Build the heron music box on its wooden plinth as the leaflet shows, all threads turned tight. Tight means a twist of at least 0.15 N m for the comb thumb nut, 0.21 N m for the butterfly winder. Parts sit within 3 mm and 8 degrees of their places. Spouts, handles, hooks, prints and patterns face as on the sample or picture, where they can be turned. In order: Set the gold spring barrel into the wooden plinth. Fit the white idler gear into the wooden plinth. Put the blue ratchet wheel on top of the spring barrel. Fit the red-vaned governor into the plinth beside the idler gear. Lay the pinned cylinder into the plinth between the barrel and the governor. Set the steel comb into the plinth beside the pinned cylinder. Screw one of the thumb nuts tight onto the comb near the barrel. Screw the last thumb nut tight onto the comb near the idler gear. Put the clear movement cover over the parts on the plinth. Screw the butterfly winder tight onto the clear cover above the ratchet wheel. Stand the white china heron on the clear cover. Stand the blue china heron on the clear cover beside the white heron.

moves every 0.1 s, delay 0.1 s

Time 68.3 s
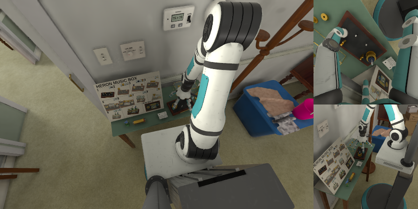C562 R541695364500600500402500479158t500412647i613464629m552572647r448572647l387463629e538540321

R502492499500501501500t500511500m495492500r506492500
R503492499500502501500t500508500m494491500r506492500
R507493500500505500500t500506500m494491500r506491500
R511496501500508500500t500504500m494491500r506492500
R515498501500512500500t500504500m493491500r506492500
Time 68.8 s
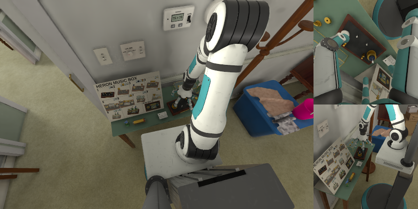C562 R543692364500600500401500485131t500427647i613463629m544560647r457559647l387463629e539538318

R518499501500514500500t500505500m493491500r506491500
R520501502500516500500t500506500m493491500r506491500
R521502502500518500500t500507500m493491500r507491500
R522503502500518500500t500508500m493491500r507491500
R523503503500518500500t500508500m493491500r507491500
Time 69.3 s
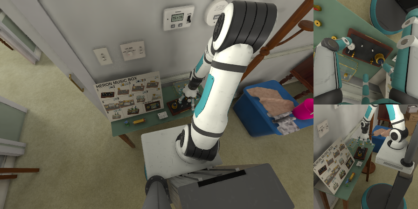C562 R553692366500600500401499514103t500436647i613463629m533546647r466547647l387463629e543539319

R523504503500518500500t500508500m493490500r507491500
R522504502500518499500t500508500m493490500r507491500
R522504502500518499500t500509500m493490500r507490500
R522505502500518500500t500510500m493490500r507490500
R522505503500518500500t500510500m493490500r507490500
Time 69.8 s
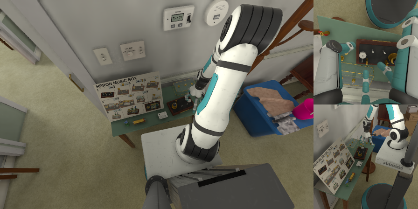C562 R565695367500600500411500546072t500449647i613463629m523532647r476533647l387463629e550542322

R522504502500518500500t500511500m493490500r507490500
R522505502500518500500t500511499m493490499r507490499
R522505502500518499500t500511499m496495499r504495499
R522505502500518499500t500511500m497495500r504495500
R522505502500518500500t500511500m498497500
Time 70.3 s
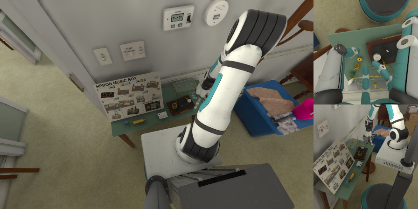C562 R577698369500600500432500574041t500466646i613463629m515520647r485521647l387463629e557546324

R522505503500518500500t500511500r502497500
R522505503500518500500t500502499i499500501m497497499r503496499
R522506502500518500500t500501500i499500500m500499500r501499499
R522506502500518499500t500502500
R522506502500518499500t500503499m499499499r501499499
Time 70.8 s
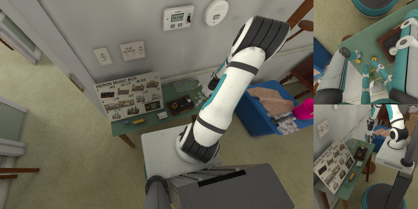C562 R589702371499600500461500592029t500475646i611464631m512517646r488517646l387463629e564550326

R521506502501518500500t500500501m500501500r499501500
R521506502501517500500t500501500i504499496
R520506502500516500500t500502499i504499497m499499499r501499499l501500501
R517506502500514500500t500501500i504499496m501501500r500500501l500501500
R514505502500512499500t500501500m500499500r500499500l500501500
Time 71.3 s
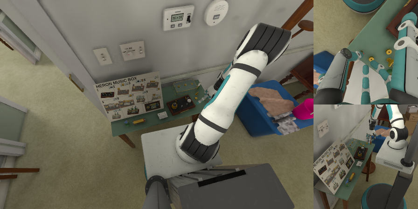C562 R600705373499600500493500600026t500478646i610464632m512517646r488517646l387463629e571556328

R511505500500510499500t500503499i500500499m498498499r501498499l502501501
R508505500500508500500t500500501i502499498m501501500r500501500l497499497
R505505500500505500500t500500501m501501501r500501501l498499498
R503505500l498499498
R501505499l496498496
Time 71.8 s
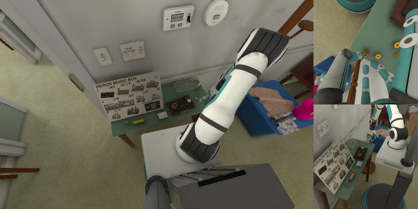C562 R605708374500600500507500600026t500478647i613463629m512517646r488517646l390465632e574560329

R500504499
R499502499l496499496
R499501499l499500499
hold
Rl498499498
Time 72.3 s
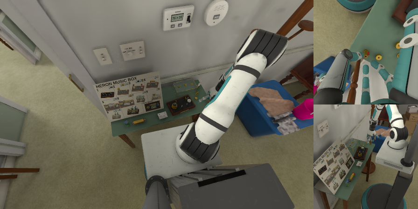C562 R605711374500600500507500600027t500478647i613463628m513517647r487518647l388464630e575561330

hold
Rl498499498
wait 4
R499499498
hold
R499499499
hold
hold
R499502499501506500500
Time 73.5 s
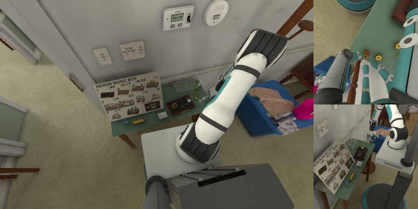C562 R605711374500600500507500600027t500478647i613463628m513517647r487518647l387463629e575561330

R499506498501511500500
R499511498500508500500
R500513499
R500511499
R500506499
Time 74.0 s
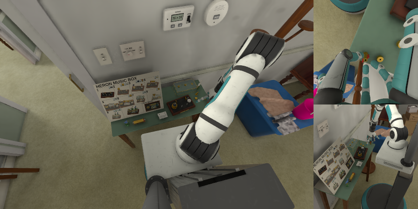C562 R605715374500600500518500598027t500478647i613463628m513517647r487518647l387463629e576564332

hold
R499500499
R499499499t500502500m499498500r501498500
Rt500506500m497496500r503495500
Rm497496500
Rt500506500m496495500r504495500
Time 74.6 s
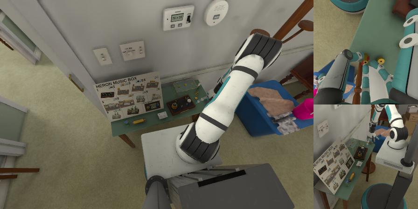C562 R605717374500600500518500598025t500479647i613463628m512517647r488517647l387463629e577565332

Rt500506500m496495500r504495500
Rt500502499i499500501m499499499r501498499
Rt500505497i497501503m497496497r503495497l502501502
Rt500502499i500500501m498498499r501498499l501500500
Rt500503499r502497499
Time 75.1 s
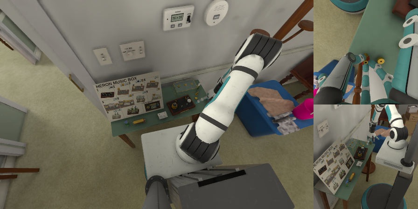C562 R605717374500600500517500598010t500487646i612463629m508511646r492511647l387463629e577565332

Rt500505497i498501502m497496498r504495497l502501502
Rt500509495i494502505m496494496r505493495l505502504
Ri492503507l506502505
Rt500506497i493502506m496496497r504494497l506502505
Rt500504498m497497498r503496498l506502505
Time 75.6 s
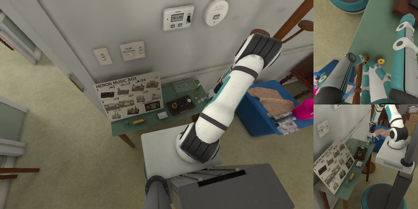C562 R605717374500600500517500598007t500489646i607465634m507509646r493510646l391465632e577565332

Ri498501502l506502504
Rr503495497l506502504
Rl506502504
R499498499l507502504
R499493499
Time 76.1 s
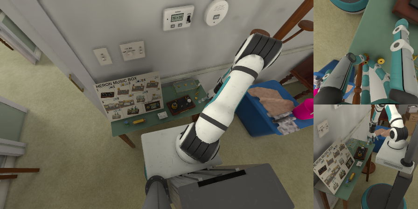C562 R605717374500600500517500598007t500489646i600468640m507509646r493510647l401468639e577565332

R497486500l507502504
R487480501500498500500
R475478504500495500500
R463479506500492500500
R456480507501490500500
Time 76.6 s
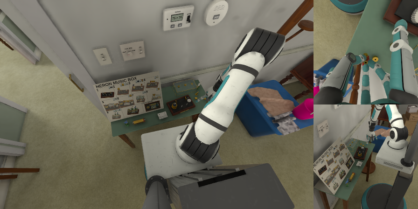C562 R599710375500600500514500599007t500489646i599468640m507509646r493510647l409470644e571559331

R454481507501490500500
R453483507500490500500
R453485507500490501500
R455487507501490501500
R461491506501491501500
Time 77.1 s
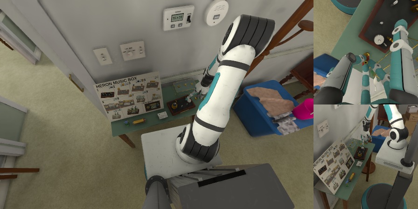C562 R575701379500600501495499600007t500489646i599468640m507509646r493510647l409470645e556550330

R469495505500493500500i501500499
R481501503500496500500
R491505501500498501500m497498498
R497506500i503499498
R500504500
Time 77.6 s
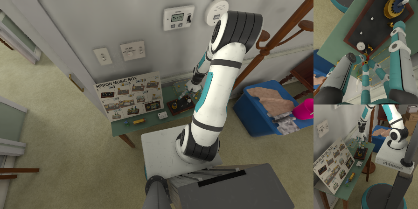C562 R561700381500600501484499599007t500489646i597469642m507509646r493510647l409470645e549549331

R500502499501500500500
hold
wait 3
R501499499
hold
R501499499
